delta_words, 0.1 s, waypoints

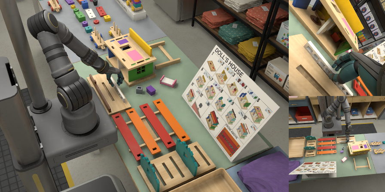R -140 1053 1160, 6 99 -13, 90 1 44, 17, tips 12 25 104, 20 55 106, 6 54 105. Base. Camera 1103, 0 70 71, 100 0 0

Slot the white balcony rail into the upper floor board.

R down 3 near 1 tipleft 1t500499500i500500500m500500500 B500499500
